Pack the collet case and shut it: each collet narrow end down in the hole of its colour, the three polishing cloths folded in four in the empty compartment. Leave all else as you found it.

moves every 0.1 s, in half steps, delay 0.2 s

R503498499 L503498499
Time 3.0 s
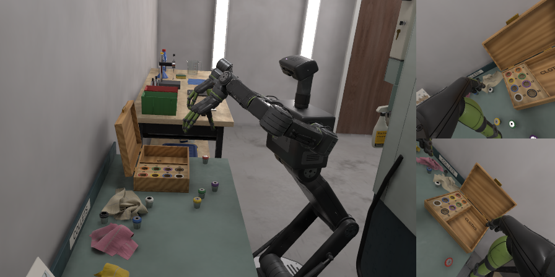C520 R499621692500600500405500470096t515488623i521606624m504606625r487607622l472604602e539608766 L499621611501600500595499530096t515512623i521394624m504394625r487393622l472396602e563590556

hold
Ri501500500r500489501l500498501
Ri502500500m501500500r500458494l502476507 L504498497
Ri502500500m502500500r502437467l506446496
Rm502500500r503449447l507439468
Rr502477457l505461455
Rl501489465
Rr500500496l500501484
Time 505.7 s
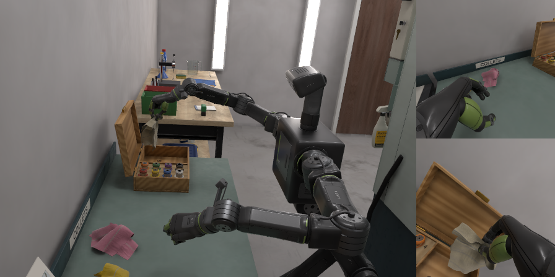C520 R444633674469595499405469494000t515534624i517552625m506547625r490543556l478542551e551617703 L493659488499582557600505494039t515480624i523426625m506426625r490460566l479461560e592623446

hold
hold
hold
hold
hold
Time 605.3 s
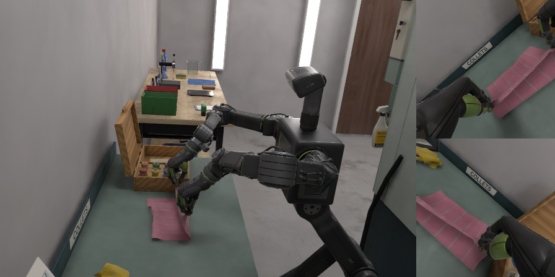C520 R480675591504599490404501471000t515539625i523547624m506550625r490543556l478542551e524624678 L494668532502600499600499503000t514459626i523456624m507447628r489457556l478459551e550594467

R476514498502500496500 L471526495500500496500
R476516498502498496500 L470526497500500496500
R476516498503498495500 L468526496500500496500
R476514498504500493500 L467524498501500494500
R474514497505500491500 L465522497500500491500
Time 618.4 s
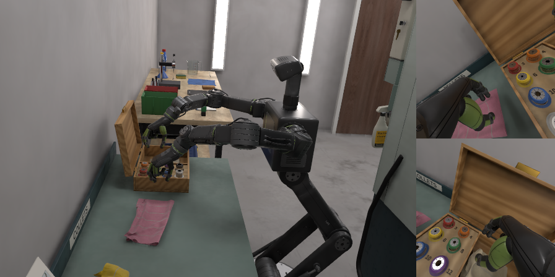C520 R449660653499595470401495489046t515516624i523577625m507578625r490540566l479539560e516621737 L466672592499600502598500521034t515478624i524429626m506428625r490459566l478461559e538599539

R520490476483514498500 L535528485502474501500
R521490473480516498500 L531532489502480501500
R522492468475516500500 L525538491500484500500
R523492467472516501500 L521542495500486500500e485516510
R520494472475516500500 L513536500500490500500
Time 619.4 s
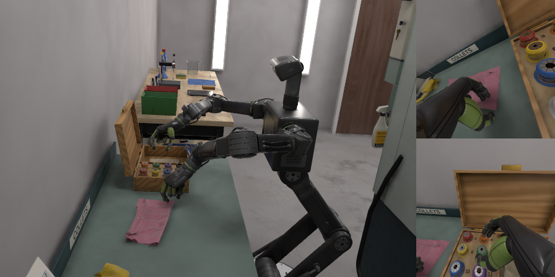C520 R457657639488579440401496514046t515516624i523577625m507578625r490540566l479539560e516628736 L477688588498600503589500546034t515478624i524429626m506428625r490459566l478461559e536606538

R502498501 L502498501
hold
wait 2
L501502498499500502500
L499506497
L499510497499500502500
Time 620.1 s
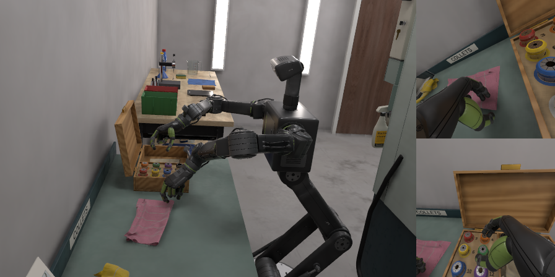C520 R457657639488579439401496515046t515516624i523577625m507578625r490540566l479539560e516628736 L476689588498600503589501546034t515478624i524429626m506428625r490459566l478461559e536606538

L499510497
L501510498499500502500
L501510498
L503508499
L503504499
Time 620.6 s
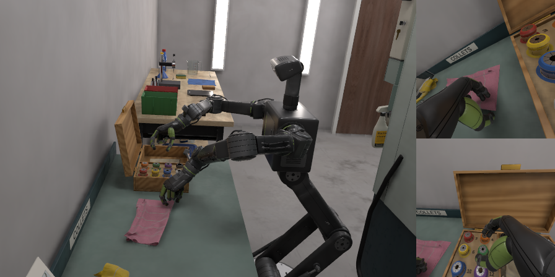C520 R457657639488579439401496515046t515516624i523577625m507578625r490540566l479539560e516628736 L476692587496600502589502546034t515478624i524429626m506429625r490459566l478461559e535609538

hold
hold
Lt500496500i500505500m500505500
L501506498
Lt500495500i500506500m500505500
Li500506500m500505500
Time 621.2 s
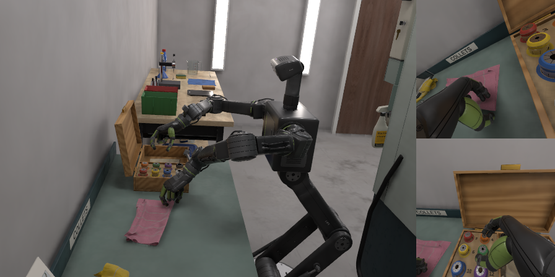C520 R457657639488579439401496515046t515516624i523577625m507578625r490540566l479539560e516628736 L476692587496600503589503546029t515477624i524432626m506432625r490459566l478461559e535609538

Lt500496500i500506500m500505500
L503506499t500496500i500506500m500505500
Lt500495500i500506500m500505500
Lt500495500i500506500m500505500
Lt500494500i500506500m500505500
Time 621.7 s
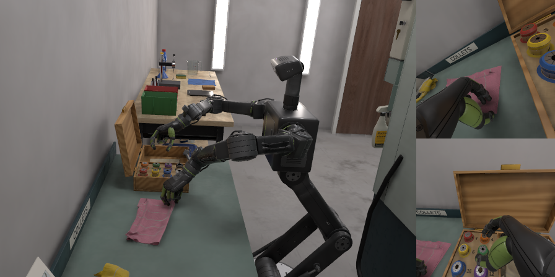C520 R457657639488579439401496515046t515516624i523577625m507578625r490540566l479539560e516628736 L475692587496600503589503546019t515474625i524441626m506440625r490459566l478461559e535609538

Lt500494499i500506499m500505500
Lt500493499i500507499m500505500
Lt500493499i499506499m500505500
Li499505499m500504500
L504506500498500499500t500495500i499505499m500504500
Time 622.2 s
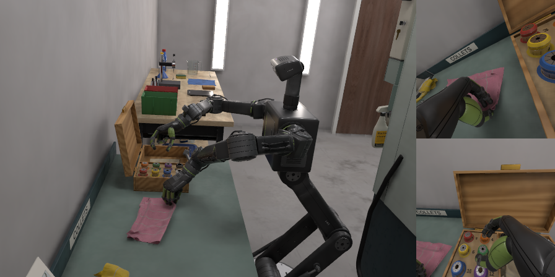C520 R457657639488579439401496515046t515516624i523577625m507578625r490540566l479539560e516628736 L475692587496600503589503546005t515468624i524449626m506448625r490459566l478461559e535609538

Lt500494500m500504500
Lt500494500
Lt500492499m500503500
Lt500491499
Lt501491498i499503499m499503499
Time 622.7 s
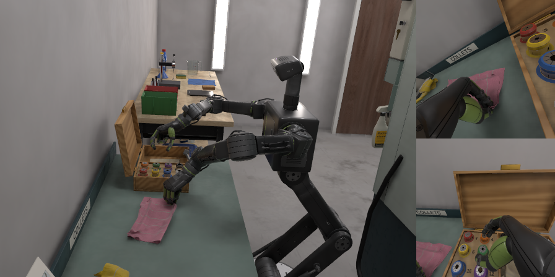C520 R458657639488579439401496515046t515516624i523577625m507578625r490540566l479539560e516628736 L475692587496600502589503546000t515465625i524452625m507451626r490459566l478461559e535609539

Lt502478492i497509496m498509495r500500498l501500499
Lt504467485i495514493m498515491r500500497l501500497
Lt505464482i494515492m499517490
R503498499 L504506497r500500497
L502506496t505466483r500500497l501500498
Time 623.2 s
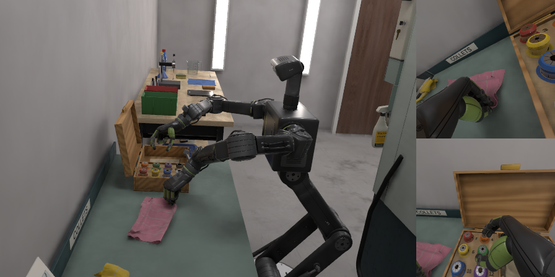C520 R457657639488579439401496515046t515516624i523577625m507578625r490540566l479539560e516628736 L475692587496600502589503546000t514462625i523453625m505453625r490459564l479461557e535609539

L497506496l501499498
L497506496r500500497l500499498
L497506496l500500498
L497506496r500499497l500500498
L498506495l500499498
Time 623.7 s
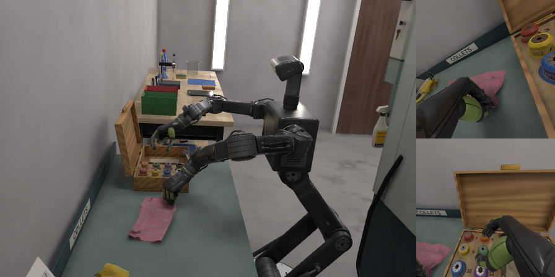C520 R458657639488579439401496515046t515516624i523577625m507578625r490540566l479539560e516628736 L474692587496600502589503546000t514461625i524453625m506454625r490459559l479460554e535609539

L498506495r500499498
L498506495r500499498l500499499
L497506496l500499499
L497506496r500499499
L499506497
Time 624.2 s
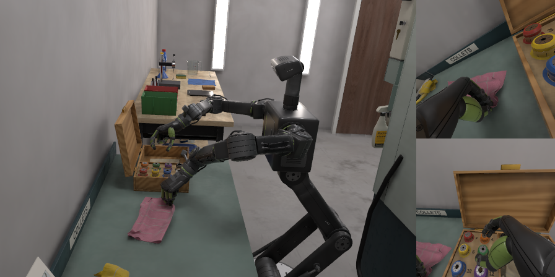C520 R458657639488579439401496515046t515516624i523577625m507578625r490540566l479539560e516628736 L473692586496600502589503546000t515461625i524453625m505455625r490458557l478459551e535609539

hold
L501506498
hold
hold
hold
L503502499
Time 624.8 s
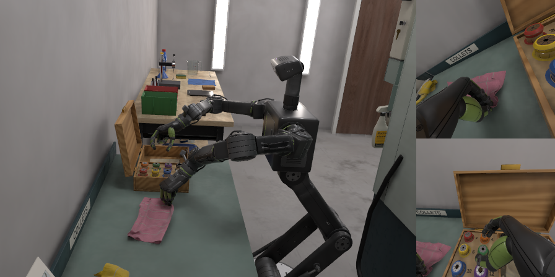C520 R458657639488579439401496515046t515516624i523577625m507578625r490540566l479539560e516628736 L472692585496600502589503546000t515461625i524453625m505455625r490458556l478458551e535609539

L504498497
L502488496502502501500
L502478496503506504500
L501470494504508505500m499512492
L501470494504508505500
L498472495503506504500
L498472495503506504500
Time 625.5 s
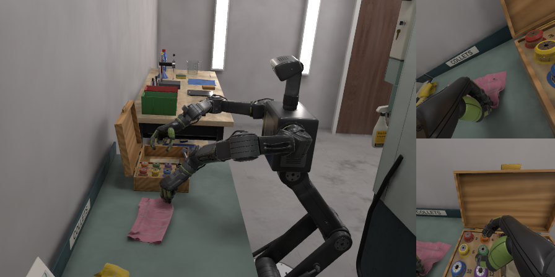C520 R457657639488579439401496515046t515516624i523577625m507578625r490540566l479539560e516628736 L472688584494600505591503542000t515460624i524453625m505457624r490458556l478458551e539607535

L498474495504506505500e518506483
L500478496503506504500e516514484
L502488496
hold
L501498503
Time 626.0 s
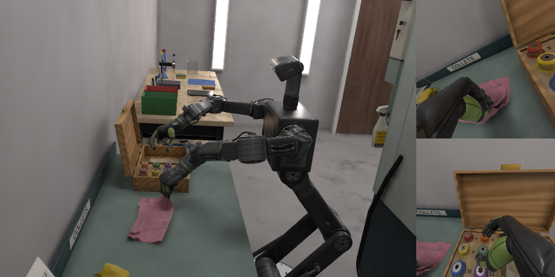C520 R457657639488579439401496515046t515516624i523577625m507578625r490540566l479539560e516628736 L471682583491599508593505537000t515460624i524453625m505457624r490458556l478458551e543608531

hold
hold
hold
R503500495 L499488497502502501500
R502500488497500501500 L498480492504506502500
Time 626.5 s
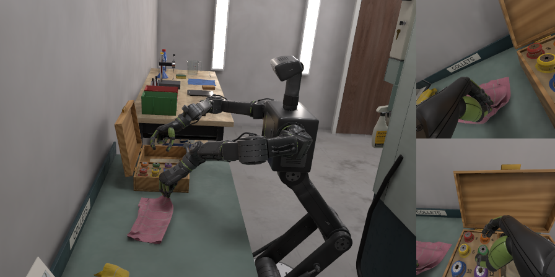C520 R457657639488579439401496515046t515516624i523577625m507578625r490540566l479539560e516628736 L471682583491599508593505537000t515460624i524453625m505457624r490458556l478458551e543608531

R501502482496500500500 L493470487505508503500
R501502478493500501500 L492462485505510503500
R501502473493500501500 L491458484507512504500
R501502473493500501500 L492460482507512504500
R503502474493500501500 L492460482505510503500
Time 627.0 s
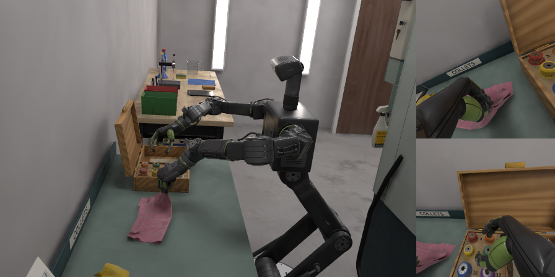C520 R457658633488576436401497515046t515516624i523577625m507578625r490540566l479539560e515630733 L469674579490599513595505530000t515460624i524453625m505457624r490458556l478458551e549606527

R503504474492500502500 L492460485505510503500
R501504473492500502500 L493458483507512504500
R501504473493500501500 L492460482507516504500
R504504472493500501500 L493460480506518501500
R505506471493500501500 L495460479506518501500
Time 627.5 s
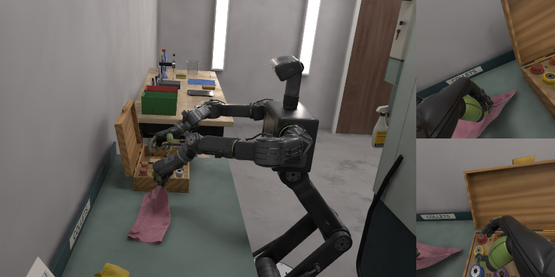C520 R457659625487571431401497515046t515516624i523577625m507578625r490540566l479539560e513634727 L466664574489597521598507519000t515460624i524453625m505457624r490458556l478458551e556605523

R503508470493500501500 L495462479506518501500
R505508471493498501500 L495460479506518501500
R504506472493498501500 L495460479506520501500
R504506472491500500500 L497462480506520501500
R502506479 L499472486506514501500
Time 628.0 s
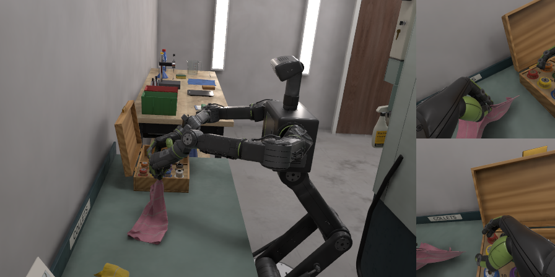C520 R458661616488567426401497514046t515516624i523577625m507578625r490540566l479539560e512638722 L464653568493596528600506502000t515459624i524453625m505457624r490458556l478458551e560606521

R502502488497500501500 L499480493504508502500e499496502
L501490498500504500500
R504498502 L501494503500502500500
hold
hold
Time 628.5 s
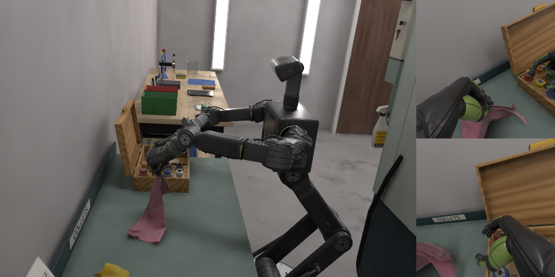C520 R458662613488565425401498514046t515516624i523577625m507578625r490540566l479539560e512640719 L463649566495595532600507494000t515459624i524453625m505457624r490458556l478458551e561606520

hold
hold
hold
hold
hold
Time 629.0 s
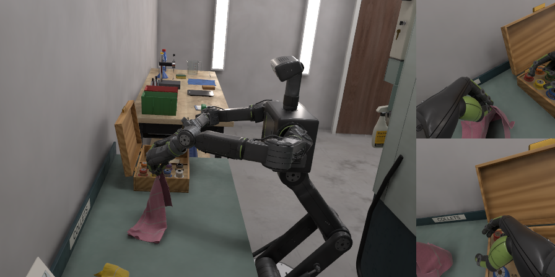C520 R458662613488565425401498514046t515516624i523577625m507578625r490540566l479539560e512640719 L463649566495595532600507494000t515459624i524453625m505457624r490458556l478458551e561606520

hold
hold
hold
hold
hold
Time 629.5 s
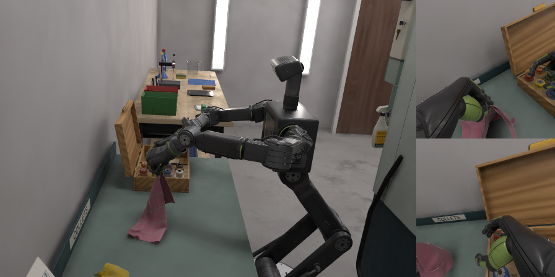C520 R458662613488565425401498514046t515516624i523577625m507578625r490540566l479539560e512640719 L463649566495595532600507494000t515459624i524453625m505457624r490458556l478458551e561606520

hold
hold
hold
hold
R504498502498500499500
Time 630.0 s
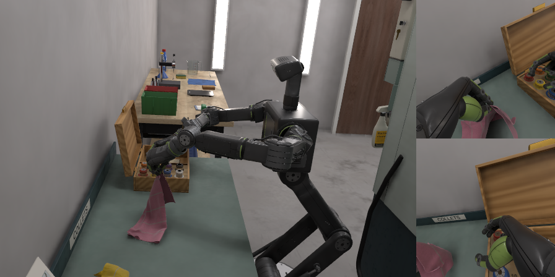C520 R458662613488565425401498514046t515516624i523577625m507578625r490540566l479539560e512640719 L463649566495595532600507494000t515459624i524453625m505457624r490458556l478458551e561606520

R507498499 L503496504500492500500
R512500495496502498500 L504496505500480500500
R518500492496504498500 L503494506500472500500
R524500490495506497500 L503492506500466500500
R525498488495504497500 L502492508498464499500
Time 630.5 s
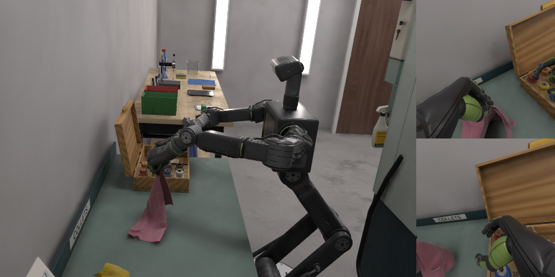C520 R460663611487563424401499516046t515516624i523577625m507578625r490540566l479539560e512641718 L463649566491595531600507507000t515459624i524453625m505457624r490458556l478458551e561604520

R523500487496504495500 L502494508500464500500
R522500489496504495500 L502494508500462500500
R524500490495504497500 L501494507500462500500
R525500488495504497500 L501492507500462500500e482476517
R523500487495506497500 L502492508500464500500e478474520
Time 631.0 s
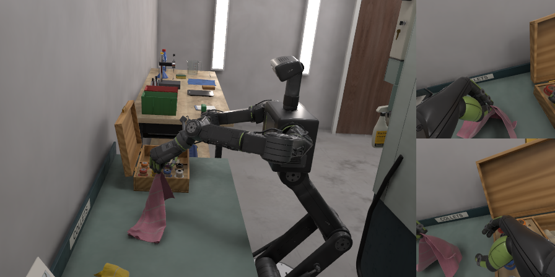C520 R465663608487561422402503519046t515516624i523577625m507578625r490540566l479539560e512644716 L463648567483595526592507537000t515459624i524452625m505457624r490458556l478458551e560601522

R523500487496506495500 L502492508500464500500
R522502489496504495500 L501494507502464501500
R517502493496502498500 L501496507500472500500
R513498498498502499500 L503496506500482500500
R507498499 L503496504
